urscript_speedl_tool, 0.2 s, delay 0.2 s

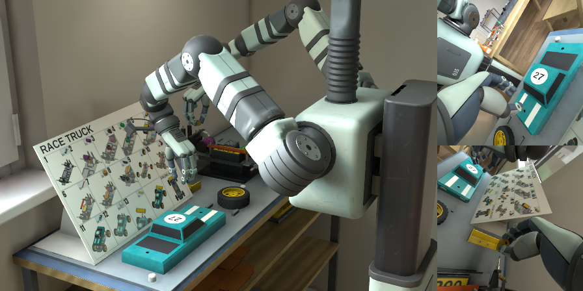R -68 573 1763, -1 100 -1, -83 -1 -56, 11, tips 13 26 104, 20 50 105, 5 50 106, -8 36 47. L -102 622 1470, 0 100 1, -72 -1 69, 24, tips 13 -21 104, 20 -57 106, 5 -57 106, -9 -34 55. Base. Camera 772, 0 35 94, 100 1 0

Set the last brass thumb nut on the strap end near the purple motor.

speedl(in_tool([-0.039, -0.099, 0.040, 0.00, 0.01, -0.68]), a=5) # right
rq_move(255) # right
set_thumb([0.000, 0.000, 0.000]) # right
set_index([0.000, 0.000, 0.000]) # right
set_middle([0.000, 0.000, 0.000]) # right
set_ring([0.000, 0.000, 0.000]) # right
speedl(in_tool([0.000, 0.000, 0.000, 0.00, 0.00, 0.00]), a=5) # left
rq_move(180) # left
set_thumb([0.000, 0.000, 0.000]) # left
set_index([0.000, 0.000, 0.000]) # left
set_middle([0.000, 0.000, 0.000]) # left
set_ring([0.000, 0.000, 0.000]) # left
set_base([0.000, 0.000, 0.00])
